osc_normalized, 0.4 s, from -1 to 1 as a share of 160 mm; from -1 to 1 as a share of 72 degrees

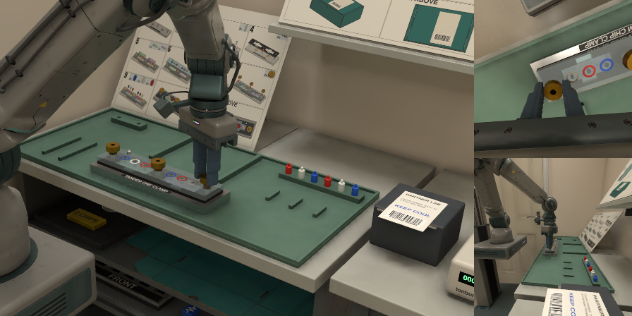R 441 -142 68, 0 1 -100, 33 94 1, 25. Camera -497 -769 620, 78 47 -42, 53 -85 4

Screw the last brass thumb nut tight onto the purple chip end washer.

[0.013, 0.009, -0.001, 0.002, 0.004, -0.705, 0.63]
